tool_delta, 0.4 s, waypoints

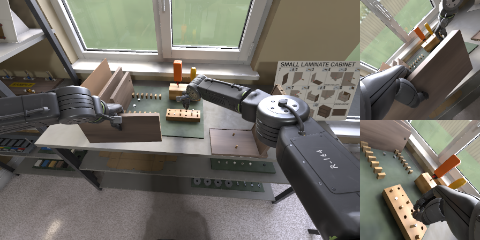R 32 503 558, 0 100 0, -27 0 96, 2, tips 13 32 104, 20 46 105, 5 47 105, -8 34 53, -18 33 48. L -205 398 342, 0 100 0, -9 0 -100, 9, tips 15 -28 103, 18 -50 106, 4 -49 105, -10 -53 101, -25 -52 93. Base. Head 4 47. Camera 1350, 0 73 68, 100 0 0

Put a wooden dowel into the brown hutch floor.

R482493491500500500498t500504499i499498499m500498499r500500499l500500499 L507496489505496505491t505454465i498531481m501517490r500500500l500500500 B500500500
